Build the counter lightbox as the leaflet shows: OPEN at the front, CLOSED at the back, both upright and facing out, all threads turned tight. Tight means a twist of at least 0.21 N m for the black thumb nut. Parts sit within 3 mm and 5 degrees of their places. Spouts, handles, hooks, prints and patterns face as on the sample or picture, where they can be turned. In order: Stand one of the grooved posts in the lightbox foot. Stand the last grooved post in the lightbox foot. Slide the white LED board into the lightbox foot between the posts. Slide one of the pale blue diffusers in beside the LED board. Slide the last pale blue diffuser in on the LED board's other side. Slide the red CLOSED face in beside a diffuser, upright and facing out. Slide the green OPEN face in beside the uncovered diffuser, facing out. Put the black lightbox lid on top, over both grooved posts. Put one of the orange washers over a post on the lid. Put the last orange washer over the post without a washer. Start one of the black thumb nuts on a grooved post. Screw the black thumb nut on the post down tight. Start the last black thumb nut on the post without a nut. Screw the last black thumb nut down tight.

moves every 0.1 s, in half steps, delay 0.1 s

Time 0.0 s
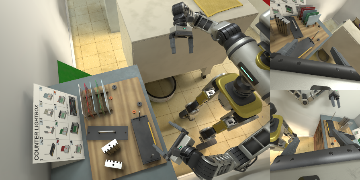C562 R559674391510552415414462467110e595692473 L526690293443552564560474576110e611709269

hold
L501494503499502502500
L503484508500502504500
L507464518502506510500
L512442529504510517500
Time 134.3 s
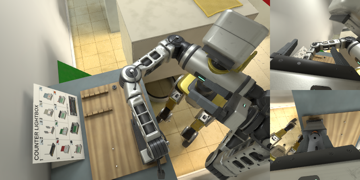C562 R517709273500600500413500450041e492650341 L543609308428506569561553559110e577677261

R500500500500386500500
R500500500500386500500
R500500500500386500500
R500500500502386501500
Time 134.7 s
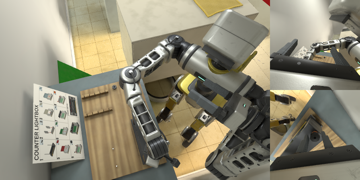C562 R517709273500600500479500402041e492652341 L543609308428506569561553559110e577677261

R500500500502386501500
R500500500501386498500
R500500500501386498500
R500500500500386500500
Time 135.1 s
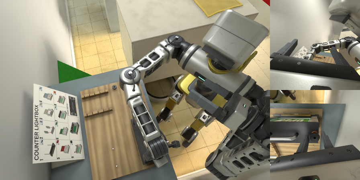C562 R517709273500600500566500425041e492654340 L543609308428506569561553559110e577677261

R500500500500386500500
R500500500500392500500
R500500500500424500500
R500500500500460500500
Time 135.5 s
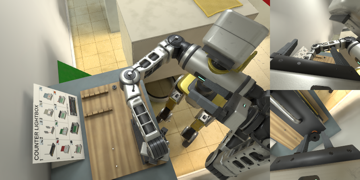C562 R517709273500600500599500488041e492655340 L543609308428506569561553559110e577677261

R500500500500484500500
hold
hold
R500500500500502500460
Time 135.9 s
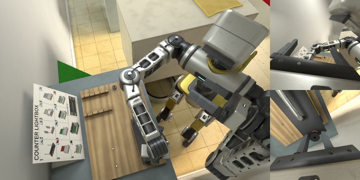C562 R517709273500600500600500495041e492655340 L543609308428506569561553559110e577677261

hold
hold
hold
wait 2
R500500500500546500500
